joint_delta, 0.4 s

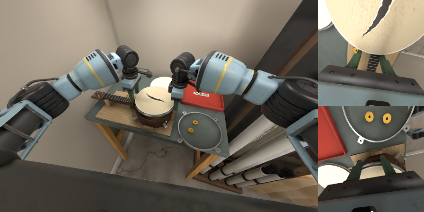R joints 109 10 -91 73 -92 88 -19, 550 -25 90, 0 -1 -100, -99 15 0, 53. L joints 96 29 -69 78 74 -100 127, 581 199 91, 0 1 -100, -99 14 0, 52. Torso joints 451. Base. Camera 165 11 501, 65 9 -75, 14 -99 0

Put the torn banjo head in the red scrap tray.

R500499503499500495502499 L499498502501505502495499 B502504493
